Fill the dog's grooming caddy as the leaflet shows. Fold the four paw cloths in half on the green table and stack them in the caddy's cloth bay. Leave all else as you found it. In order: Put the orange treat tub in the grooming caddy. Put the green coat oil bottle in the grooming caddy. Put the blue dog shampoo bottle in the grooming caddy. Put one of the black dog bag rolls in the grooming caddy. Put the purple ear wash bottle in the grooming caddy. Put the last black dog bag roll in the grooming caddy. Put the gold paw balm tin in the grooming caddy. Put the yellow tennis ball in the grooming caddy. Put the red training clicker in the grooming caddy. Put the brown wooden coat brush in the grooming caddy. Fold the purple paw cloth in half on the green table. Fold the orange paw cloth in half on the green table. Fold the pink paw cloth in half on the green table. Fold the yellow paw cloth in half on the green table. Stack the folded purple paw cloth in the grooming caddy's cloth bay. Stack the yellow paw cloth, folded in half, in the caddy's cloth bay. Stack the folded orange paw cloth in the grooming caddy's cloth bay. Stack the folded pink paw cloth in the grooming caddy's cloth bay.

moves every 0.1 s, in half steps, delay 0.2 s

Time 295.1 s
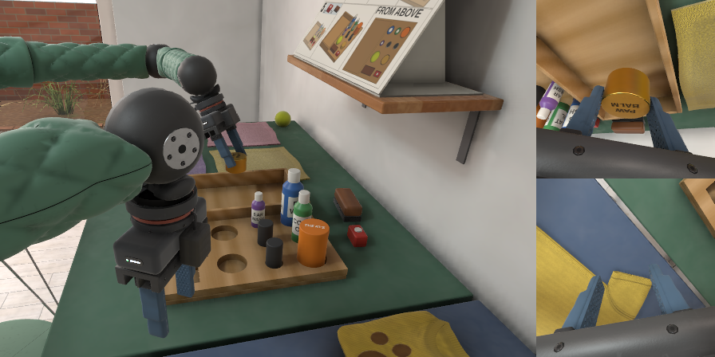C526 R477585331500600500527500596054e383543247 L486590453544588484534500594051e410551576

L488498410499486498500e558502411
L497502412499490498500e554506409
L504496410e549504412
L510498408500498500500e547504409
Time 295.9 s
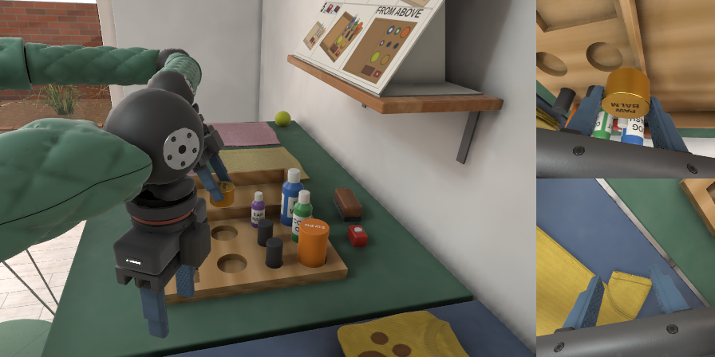C526 R477585331500600500527500596054e383543247 L484591412546588491518500598051e431550537

L519500410e527510405
Re507492503 L517504418e523508412
L513518430e517514423
L510530456
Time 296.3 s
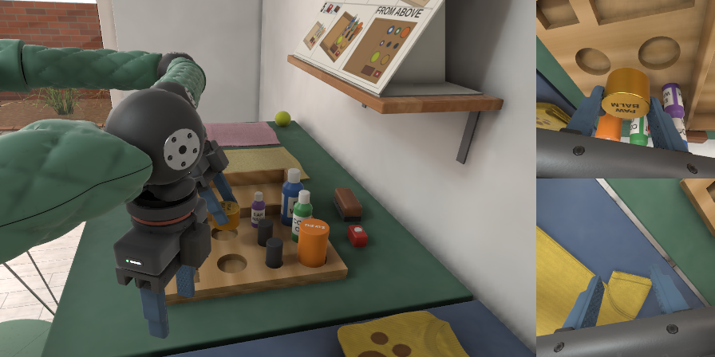C526 R477584330500600500527500596054e383543247 L488592393546588492518500598051e437550519

L507530474
L502530489
L500524493
L501514497
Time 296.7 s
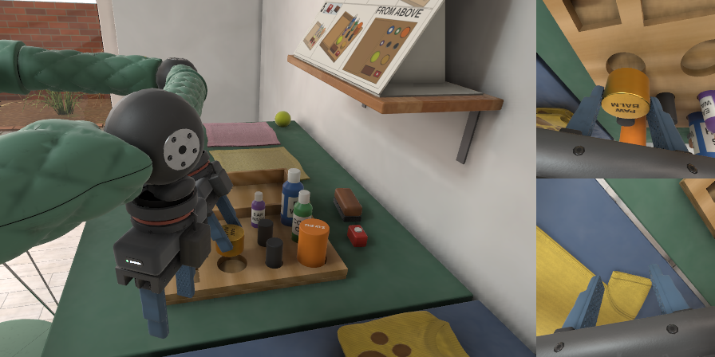C526 R477585331500600500527500596054e383544247 L490598384546588491518500598051e438554512

L499508498
hold
hold
hold
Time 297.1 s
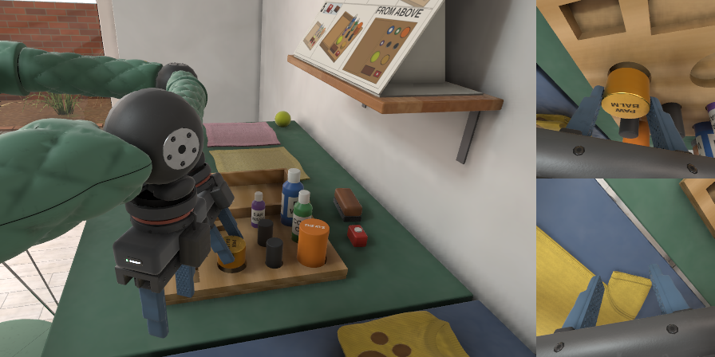C526 R477585331500600500527500596054e383544247 L491602383546588491519500598051e438556511

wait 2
L499498503
hold
L499502503
L497504502
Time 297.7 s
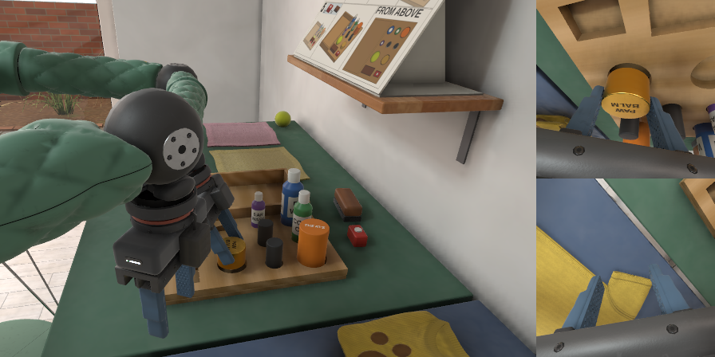C526 R477585331500600500527500596054e383544247 L491602383546588491518500598051e438556511

L497506502
L497506499
L497508499
L498508501
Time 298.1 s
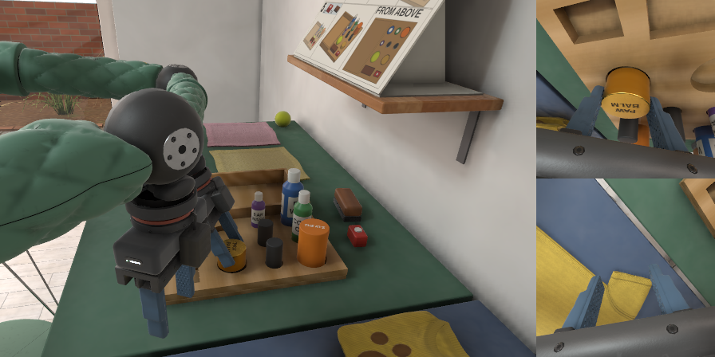C526 R477585331500600500527500596054e383544247 L491604383546588491518500598051e438557511

L497506502
L497504502
L498504501
L498506501
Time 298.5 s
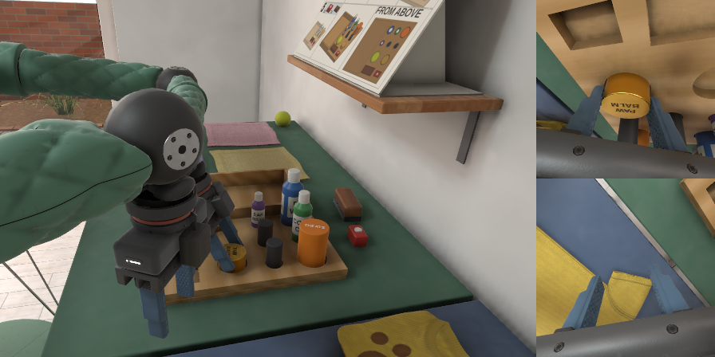C526 R477585331500600500527500596054e383544247 L491606383546588491519500598051e438558511

L498506501
L498496501
hold
L498496501
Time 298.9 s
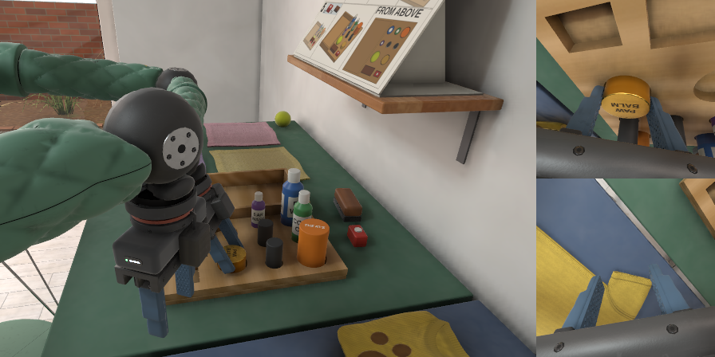C526 R477585331500600500527500596054e383544247 L491607383547588491519500598051e438559511

hold
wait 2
L497496502500500500513
hold
hold
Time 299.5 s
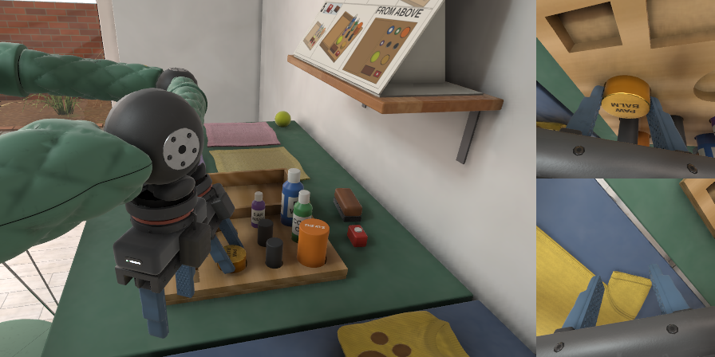C526 R477585331500600500527500596054e383544247 L491607383546588491518500598051e438559511

L497496499
hold
hold
hold
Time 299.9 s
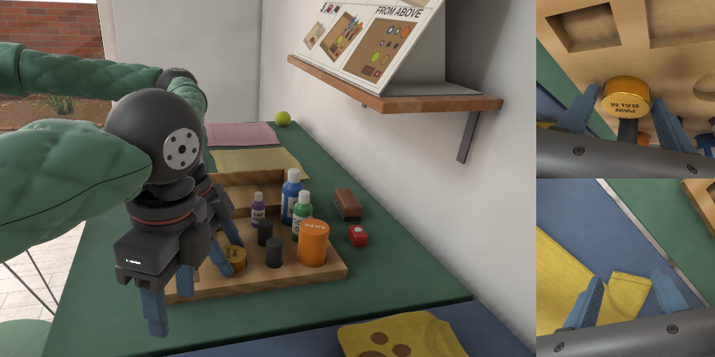C526 R477585331500600500527500596054e383544247 L491607383546588491519500598064e438559511

L497492502
L492486503
L486474504
L480464506
L473450510
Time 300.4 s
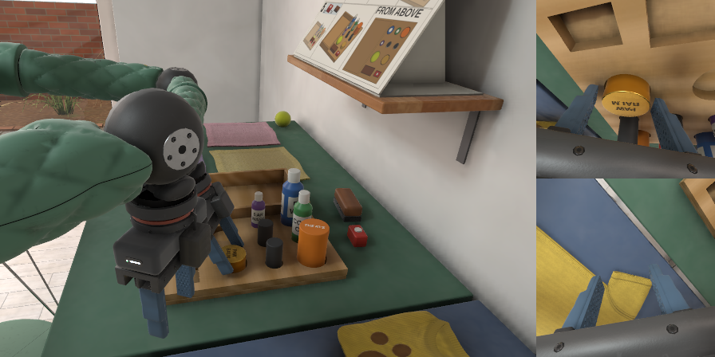C526 R477585331500600500527500596054e383544247 L490605383546588491518500598064e438558512

L470444519
L472450546e493480538
Re507500503 L479466575e486484563
L483478593e481490578
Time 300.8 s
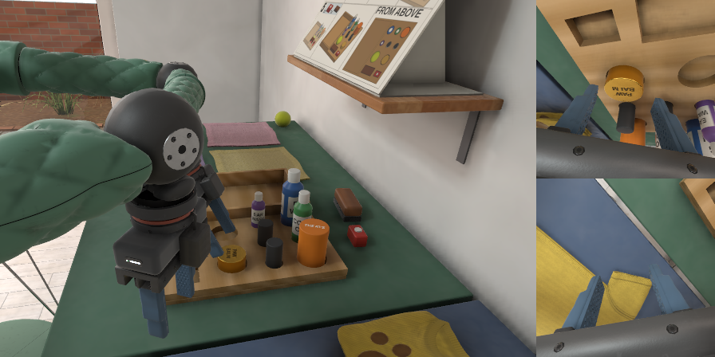C526 R477585331500600500527500596054e383544247 L485597385546588491519500598064e437555514

Re507508503 L486486597
L488486597
L488484597
L487492598
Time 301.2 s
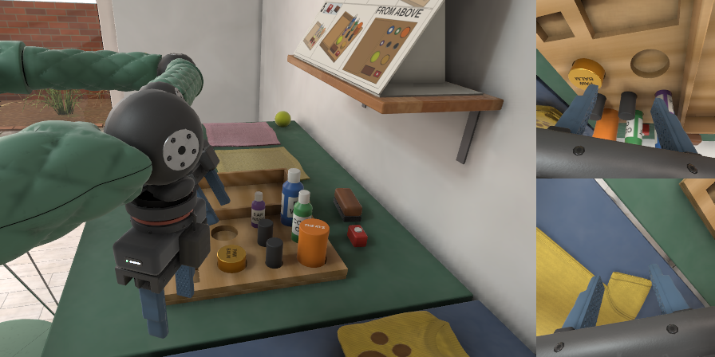C526 R477584331500600500527500596054e383544247 L482592405547588491519500598064e432550536

L489488599
L489490599500498500500
L490490596e457500577
L492490600501498502500e454494577
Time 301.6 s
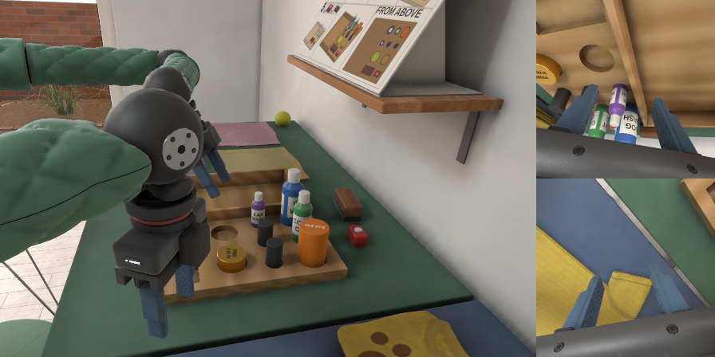C526 R477585331500600500527500596054e383544247 L481590425547588491519500598064e424552554

L494488599501496502503
L495492598499494503500
L498492598499494503504
L500494602500494504500
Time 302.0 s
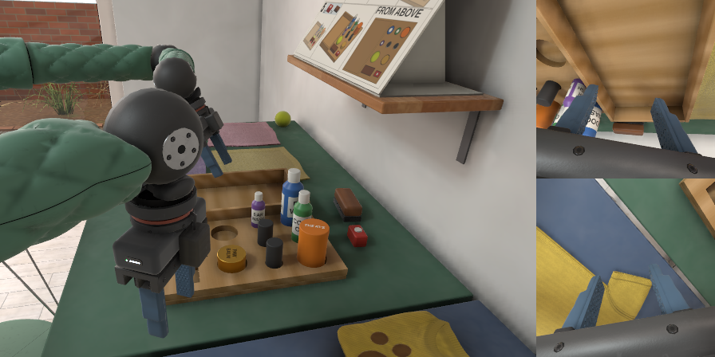C526 R477585331500600500527500596054e383544247 L480588446546588492516500599064e413551571

L500494602500492504500e450498555
L502496600500490504500e450494553
L504496599500490504505
L505498598500490507500
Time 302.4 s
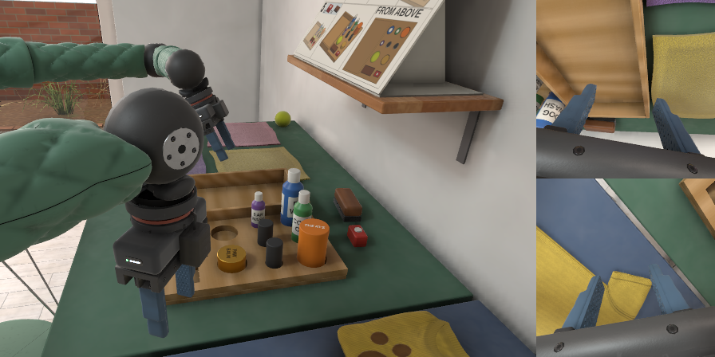C526 R477585331500600500527500596054e383544247 L480588464544590494512501599068e404551582

L508494602499490506500
L507496600500490504500e454502539
L505498598500490504504e454498536
L507496600502488506500e458498531
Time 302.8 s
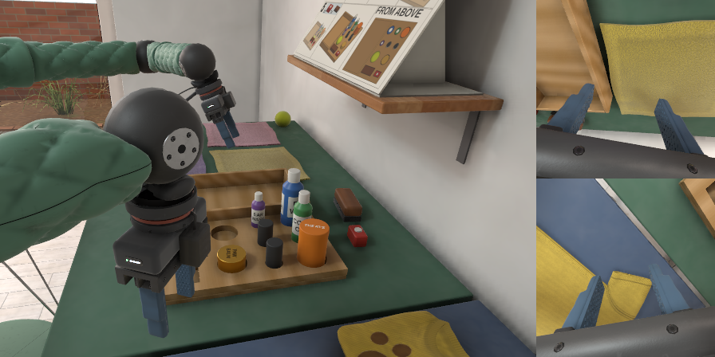C526 R477585331500600500527500596054e383545247 L482587485541591497505502600073e393551593

L505498601500488507503e458500531
Re510506505 L507498600499490506500e459500528
L505498598500490504500
L505492598500490504500
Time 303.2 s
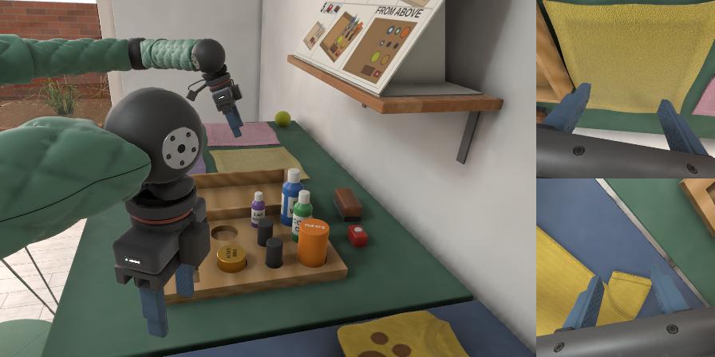C526 R477585331500600500527500596054e383545247 L484588508537593500496502600080e380550603

L504500599502490506504
L507496600500490504500
L508496599500488504500e472498515
L507498597499488506500e475494513
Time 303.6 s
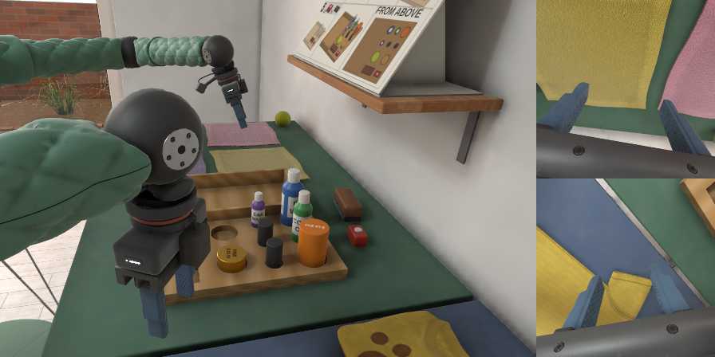C526 R477585331500600500527500596054e383544247 L487587529533594503489501599084e371550609

L509496596499490506504e479498511
L511498600500490504500e482504509
L516498596500492504500e489502505
Re512500504 L522502598500492504500e498500501
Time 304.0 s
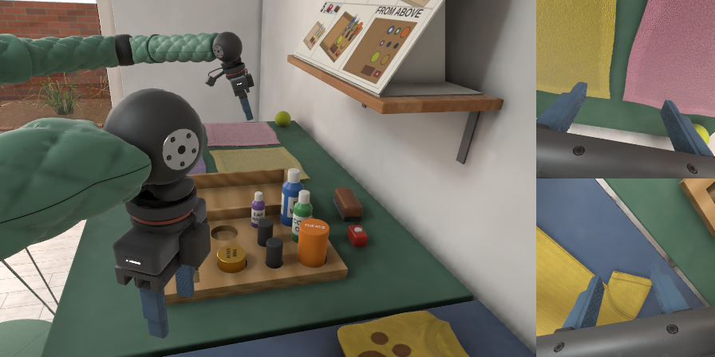C526 R477585331500600500527500596054e383544247 L489587549529596504481501598088e365549612

L527504594501494502500e503502498
Re512510504 L532506591501494502500e513508494
L539500591501496502503e518500491
L542510585e531510485
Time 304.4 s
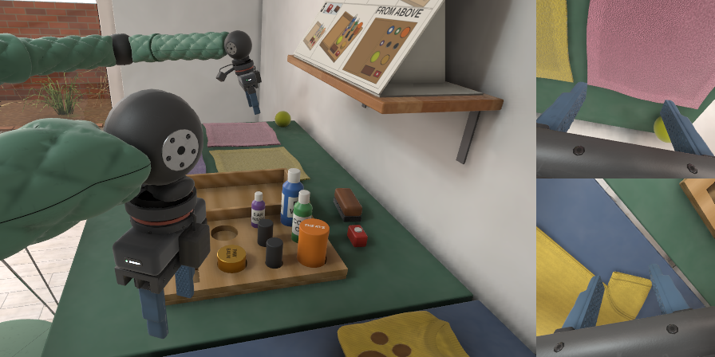C526 R477585331500600500527500596054e383543247 L494588566526596506477500597088e363549613

L551506584e538506481
L550512579e541504479
L550512579
L543508565
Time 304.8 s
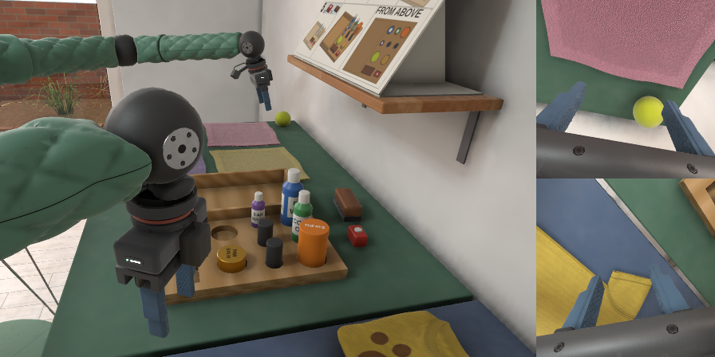C526 R477585331500600500527500596054e383544247 L505590587525597506475500597091e369549610

L536504553
L522504535
L514502522
hold
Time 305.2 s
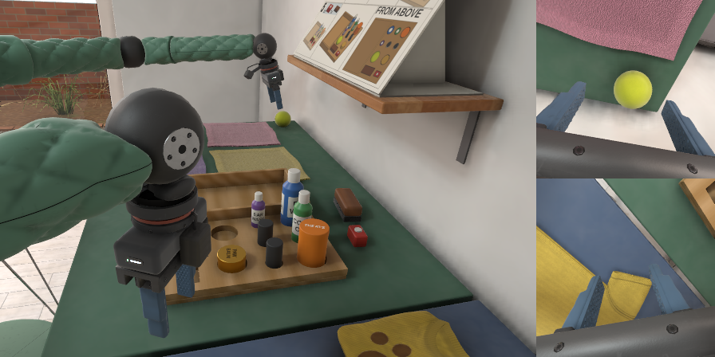C526 R477585331500600500527500596054e383544247 L514592599525597506475500597091e375550606

hold
hold
hold
L499502503
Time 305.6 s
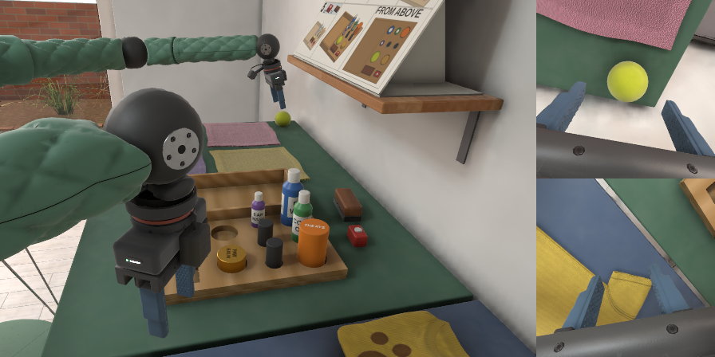C526 R477585331500600500527500596054e383544247 L516592601525597507475500597091e375550606

L499506503500498500497
L502514503
L504522502
L508532505
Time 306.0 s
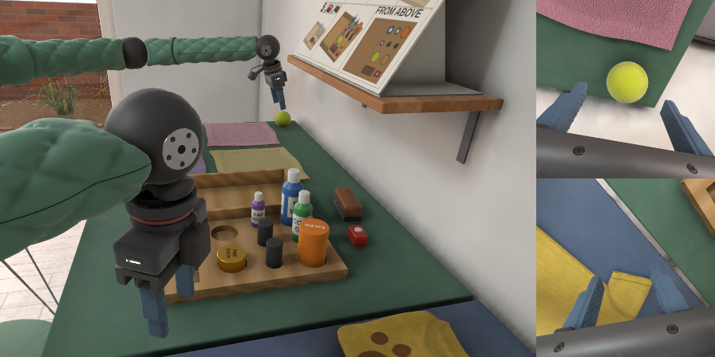C526 R477585331500600500527500596054e383544247 L516594601525597507475500597088e376550606

L509538506499500498496
L509540506e522514486
L509540506e525518484
L508534505e525516484
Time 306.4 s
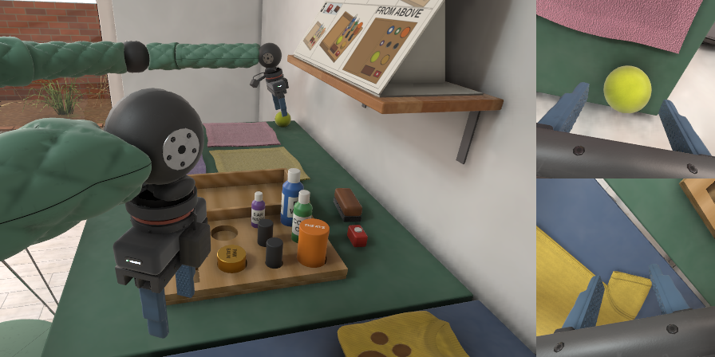C526 R477585331500600500527500596054e383544247 L518602602525597507474500597084e377554605

L505530504e519518485
L503516505
L501508502
L498502501
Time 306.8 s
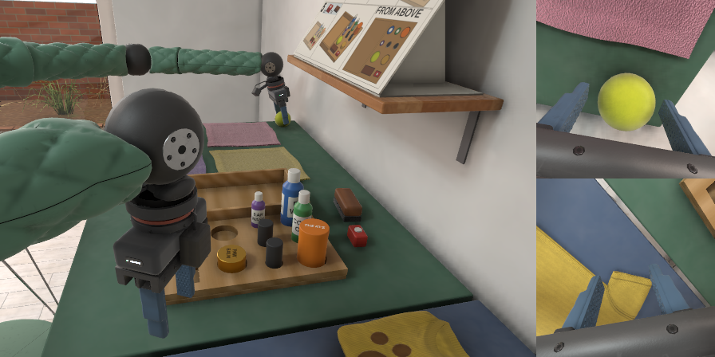C526 R477585331500600500527500596054e383544247 L520609603525597507474500597084e379556603

hold
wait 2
L498498501500500500495
hold
hold
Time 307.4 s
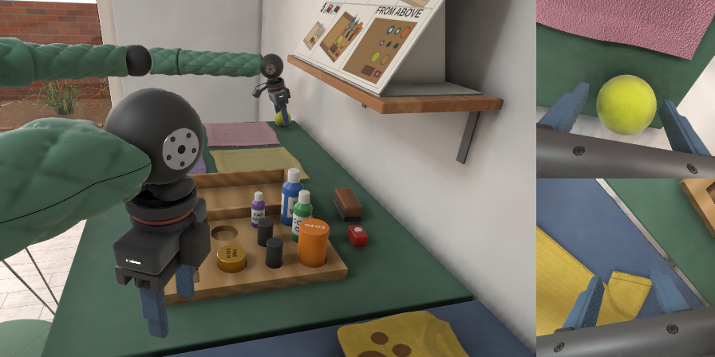C526 R477585331500600500527500596054e383544247 L520609603525596507474500597084e379556603

L497496502500500500495
hold
L498498501500500500495
hold
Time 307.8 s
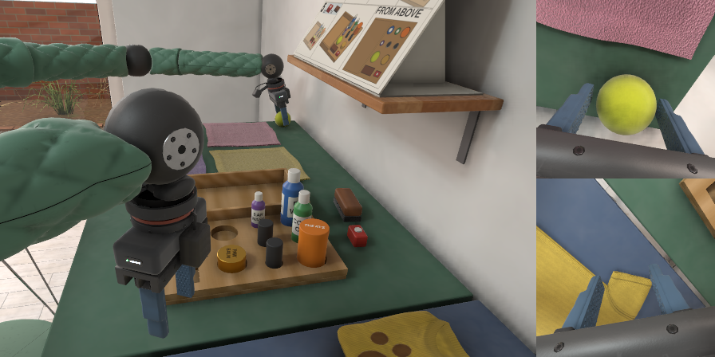C526 R477585331500600500527500596054e383544247 L520609603525597507474500597074e379556603

L497498499500500500495
hold
L498496501500500500495
L498498501
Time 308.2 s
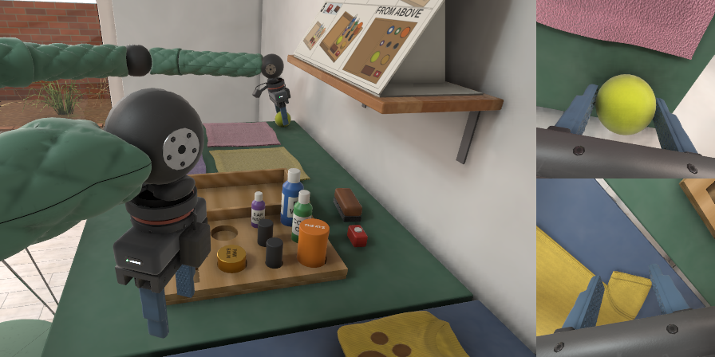C526 R477585331500600500527500596054e383544247 L520609603525597507474500597064e379556603

hold
L496498500499500498495
hold
L497498502500500500505
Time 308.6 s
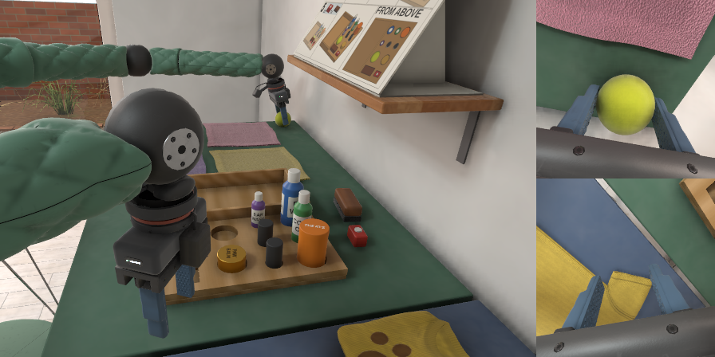C526 R477585331500600500527500596054e383544247 L520609603525597507475500597060e379556603

L498498501
L498498501500500500505
hold
hold
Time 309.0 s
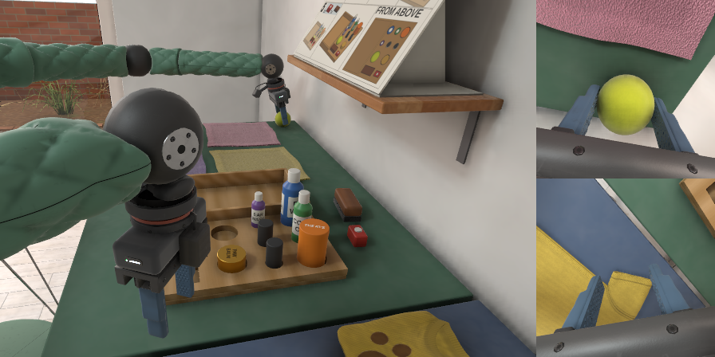C526 R477585331500600500527500596054e383544247 L520609603525597506475500597059e379556603

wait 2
L497494502
L496488500
L494476499
L491464496
L483454485
L475450468
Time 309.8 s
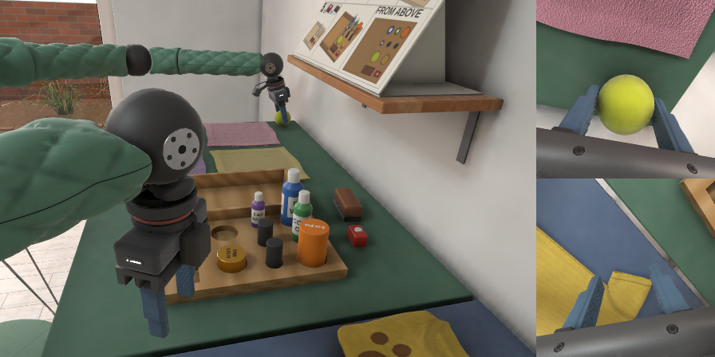C526 R477585331500600500527500596054e383544247 L520607603525597507474500597059e378555604

L469460444
L464474424e490492506
L462484413
L460484414498500501500
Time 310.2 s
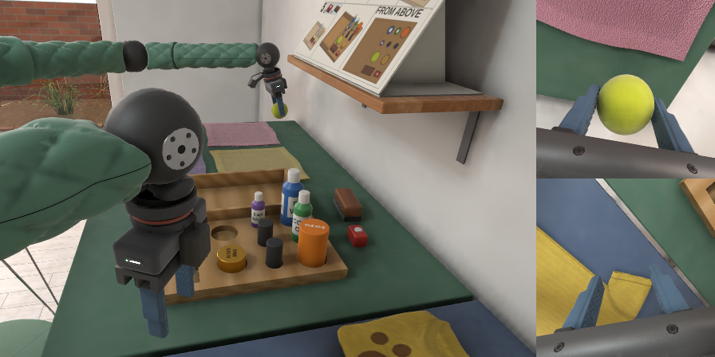C526 R477585331500600500527500596054e383544246 L515598594526596507475500597059e374552607

L460484411
L459484410
L460486414e503498498
L460486411e505496497
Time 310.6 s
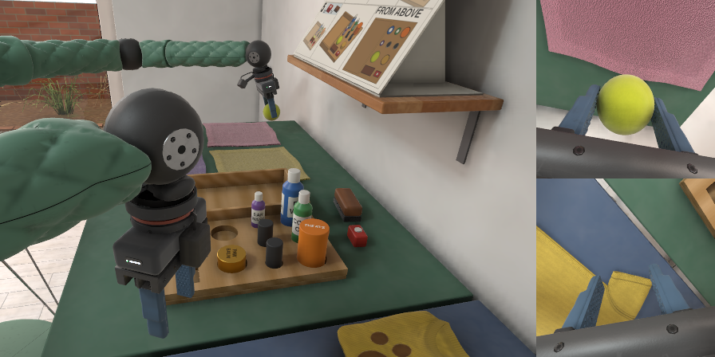C526 R477585331500600500527500596054e383544247 L507596578526596507474500597059e371552608

L460484411e511496495
Re513506506 L460486411e516500492
L462486410e521500489
Re512490504 L466482408
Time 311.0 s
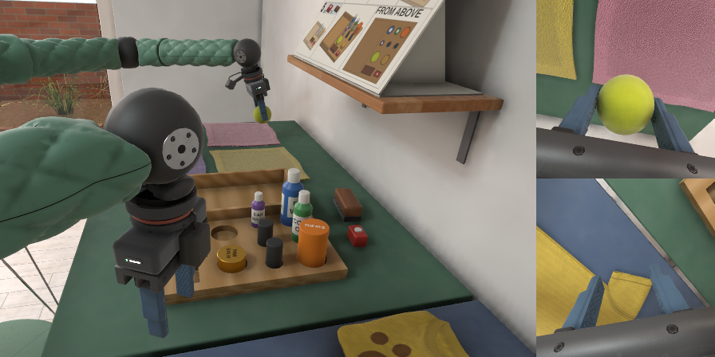C526 R477585331500600500527500596054e383545247 L498593557526596507474500597059e371551609

L467490410498502501500e529504482
Re510488505 L472484407e537504479
L474496407500504500500e538506478
Re513512506 L477496408500504500500
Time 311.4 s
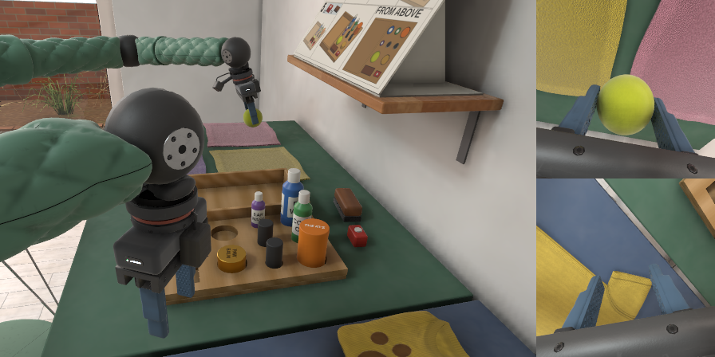C526 R477584331500600500527500596054e383542247 L491590538525597506475500597059e375549606

L481488406500504500500
L481490406498504501500
L482498405498506501500
L486494403500506500500
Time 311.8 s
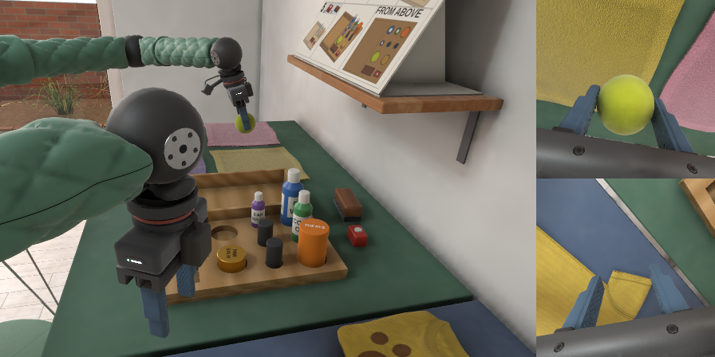C526 R477585331500600500527500596054e383544247 L486589518526596506478500597059e383548601

L488496403500506500500
L488496403500506500500
L487496404
L487494404500506500500e560498445
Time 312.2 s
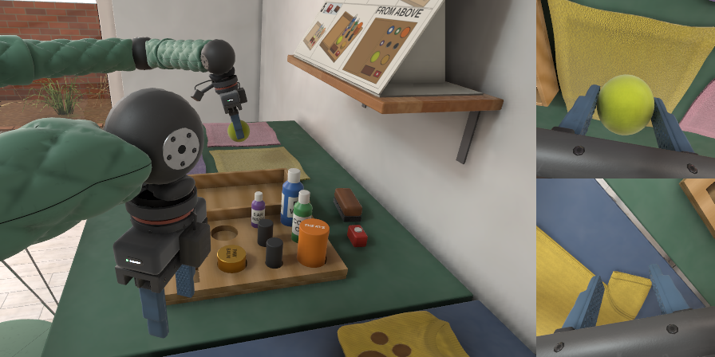C526 R477585331500600500527500596054e383544247 L484589497525597505482500598059e394549593

L487494404e559496444
Re510498505 L487494404497506499500e558500442
L487496404497506499500
L487496404500506500500
